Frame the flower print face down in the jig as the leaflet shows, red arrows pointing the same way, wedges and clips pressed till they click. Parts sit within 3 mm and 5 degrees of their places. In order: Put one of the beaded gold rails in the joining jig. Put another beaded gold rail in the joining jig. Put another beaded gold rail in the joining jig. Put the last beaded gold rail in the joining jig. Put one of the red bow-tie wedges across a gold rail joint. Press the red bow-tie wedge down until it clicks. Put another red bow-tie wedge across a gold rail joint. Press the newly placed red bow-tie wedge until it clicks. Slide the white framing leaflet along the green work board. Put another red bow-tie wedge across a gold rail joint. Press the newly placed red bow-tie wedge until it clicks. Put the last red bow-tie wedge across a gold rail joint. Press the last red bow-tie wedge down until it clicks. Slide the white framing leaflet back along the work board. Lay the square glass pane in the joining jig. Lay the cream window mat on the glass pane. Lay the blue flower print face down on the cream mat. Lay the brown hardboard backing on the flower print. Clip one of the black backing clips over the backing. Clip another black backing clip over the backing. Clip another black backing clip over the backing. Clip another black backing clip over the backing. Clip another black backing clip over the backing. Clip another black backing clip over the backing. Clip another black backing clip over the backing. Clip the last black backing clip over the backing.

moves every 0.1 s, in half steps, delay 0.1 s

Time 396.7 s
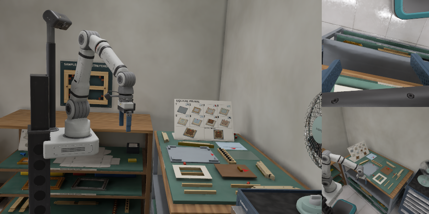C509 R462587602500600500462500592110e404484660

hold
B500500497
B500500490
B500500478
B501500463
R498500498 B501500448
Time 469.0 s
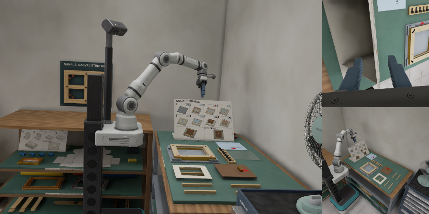C509 R581567799503587450505450413040e503504777

R502550472500500502500
R500552470
R500548474
R499538480
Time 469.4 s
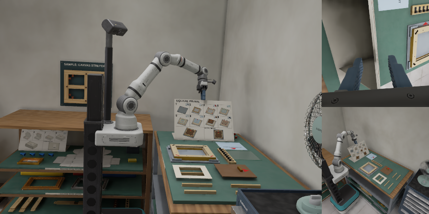C509 R582577794502587450505450413040e504504775

R501522486
R500508494
hold
R498498502500500500460
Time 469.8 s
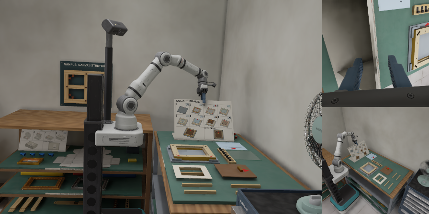C509 R582581792502587450505450413040e505504774

R500498500
hold
hold
hold
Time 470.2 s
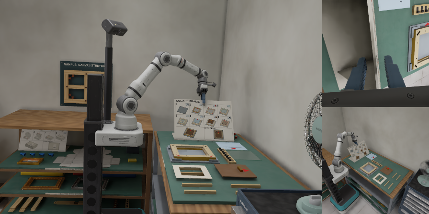C509 R582581792502587450505450413024e505504774

hold
hold
hold
hold
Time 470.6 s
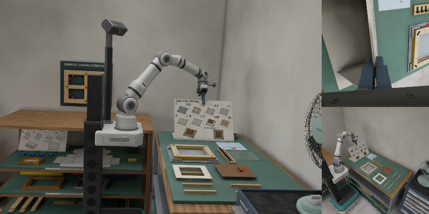C509 R582581792502587450505450413003e505504774

hold
R496494502500498500500
R488488503
R471488508500494500500
R455490513500490498500
R441494518498486500500
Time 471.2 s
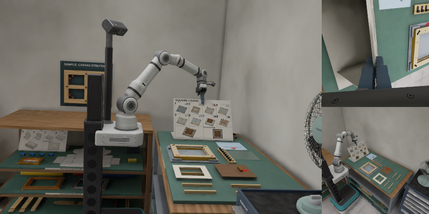C509 R580579793503587451507451413003e502502774

R435494520498486500500
R435498520498488502500
R435498520500488500500
R433498520500486500500
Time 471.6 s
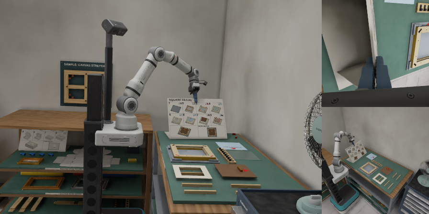C509 R567579796509587451515450414003e492495772

R433496520500486500500
R433498518498486502500
R435498520498486502500
R435498520498486500500
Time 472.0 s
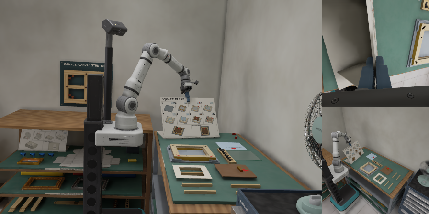C509 R553579800513587453524451416003e482490771

R435498520500486500500
R435498520500486500500
R437498520500488500500
R445498517498488500500
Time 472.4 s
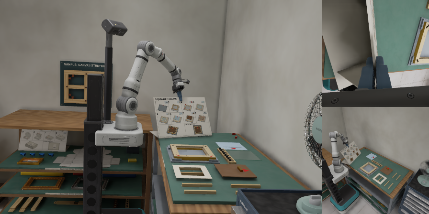C509 R540579804518587454532451419003e474487768

R457498513498490500500
R473506508
R486510505500498500500
R494510500
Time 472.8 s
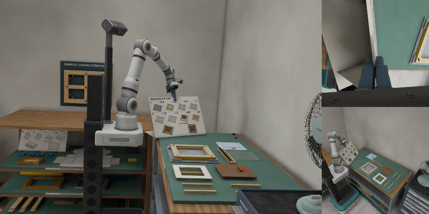C509 R530579807522587455538451422003e469485767

hold
hold
hold
R500502498500500500537
hold
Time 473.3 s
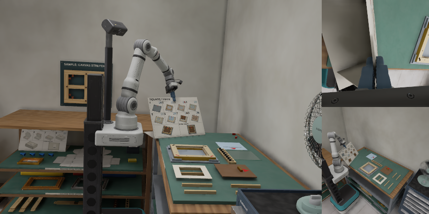C509 R530581808521587455538450422003e469486767

hold
hold
hold
hold
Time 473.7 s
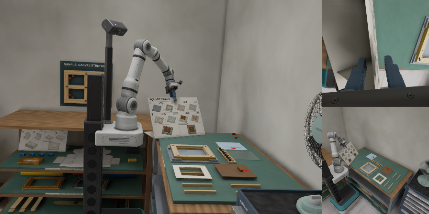C509 R530581807521587455538450422033e469486767

R500496502
R495480510
R491460521
R484432533
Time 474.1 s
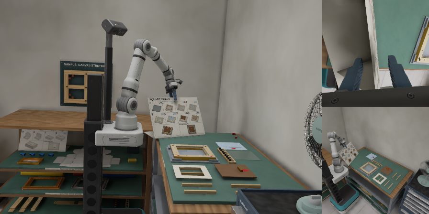C509 R530579808521587455538450422040e469485767

R488414535500502500500
R517416519504506498500
R554436497508512499500
R592464478512518499500
